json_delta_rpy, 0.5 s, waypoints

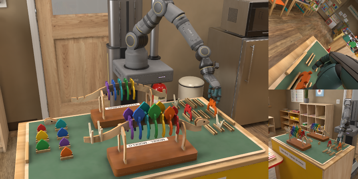R 544 212 92, 0 0 -100, 100 -1 0, 36, tips 13 6 105, 12 72 106, 5 36 62. Base. Camera 1583 -530 653, -87 30 -39, 32 95 0

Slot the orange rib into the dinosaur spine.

{"arm": {"position": {"x": 0.6, "y": -0.5, "z": -13.5}, "rotation": {"roll": 0.0, "pitch": -0.1, "yaw": 0.0}, "grip": 0.31, "thumb": {"thumb_x": 0.1, "thumb_y": 6.4, "thumb_z": 0.0}, "index": {"index_x": 0.4, "index_y": -8.9, "index_z": 0.0}, "middle": {"middle_x": 0.0, "middle_y": 0.0, "middle_z": 0.1}}, "base": {"forward": 0.0, "left": 0.1, "turn_left": 0.0}}
